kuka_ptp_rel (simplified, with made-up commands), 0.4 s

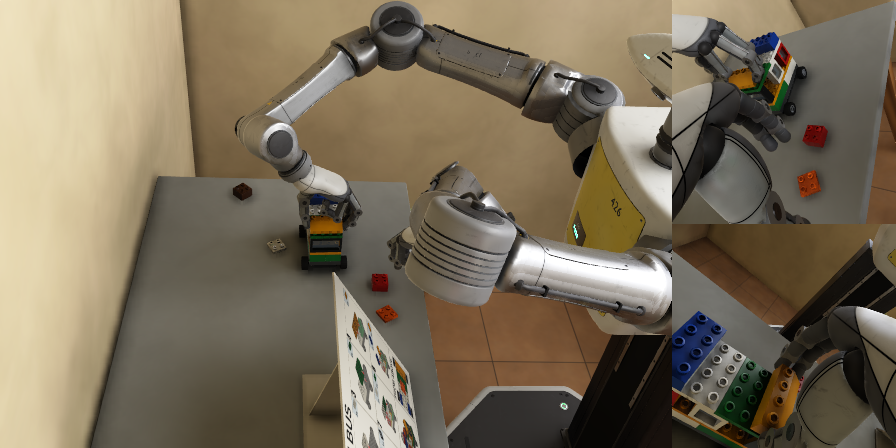R joints 91 49 -102 74 -51 98 33, 564 -204 124, 0 1 -100, -100 -4 0, 57, tips 13 14 134, 26 87 135, 7 87 135, -11 47 60. L joints 109 37 -96 130 -124 52 -94, 397 -54 132, 0 0 -100, -67 74 0, 75, tips 11 -5 133, 25 -96 136, 7 -96 135, -11 -43 71. Torso joints 615. Base. Camera 641 878 1076, -7 -75 -66, -100 4 6

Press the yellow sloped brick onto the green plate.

R: PTP_REL {A1 -0.40, A2 0.35, A3 0.24, A4 0.58, A5 -0.09, A6 -0.80, A7 -0.17}
R: GRIP(42.6)
R: SET_index({index_x 1.1, index_y -0.3, index_z -0.1})
L: GRIP(74.6)
